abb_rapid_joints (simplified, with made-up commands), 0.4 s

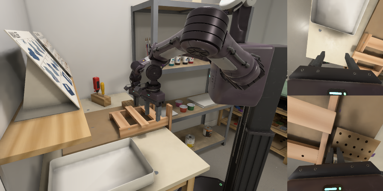R joints 99 23 -125 66 -64 20 74, 599 -211 79, 0 0 -100, 87 -49 0, 10. L joints 131 46 -125 123 -71 20 32, 407 197 218, 0 -1 -100, 77 -64 0, 66. Torso joints 740. Base. Camera 294 861 574, 21 -91 -36, -97 -22 -1
T_ROB_R: MoveAbsJ [99.0,23.2,-125.3,65.8,-63.7,19.9,74.4], v10, fine, tool0;
T_ROB_R: g_MoveTo 10.0;
T_ROB_L: MoveAbsJ [130.8,46.4,-125.4,123.2,-71.5,20.3,32.1], v10, fine, tool0;
T_ROB_L: g_MoveTo 66.4;
Set_torso [739.6];
Set_base [0.0,0.0,0.0];

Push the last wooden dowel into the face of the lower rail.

T_ROB_R: MoveAbsJ [99.4,23.5,-125.1,66.2,-64.0,19.9,74.4], v10, fine, tool0;
T_ROB_R: g_MoveTo 0.0;
Set_base [0.2,-0.1,0.0];
